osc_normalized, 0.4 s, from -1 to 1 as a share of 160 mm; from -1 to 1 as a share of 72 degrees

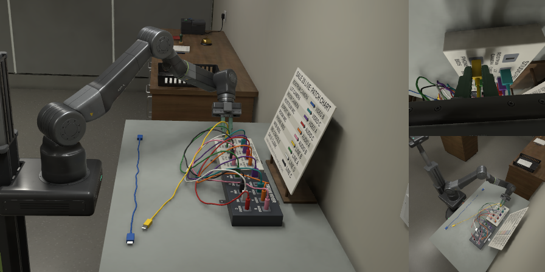R 632 251 929, 0 -62 -78, 100 0 0, 15. Base. Camera 369 -1478 1664, 9 91 -39, 100 -8 6

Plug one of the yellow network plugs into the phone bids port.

[0.003, 0.007, 0.017, -0.001, -0.002, 0.000, 0.51, 0.000, 0.000, 0.000]
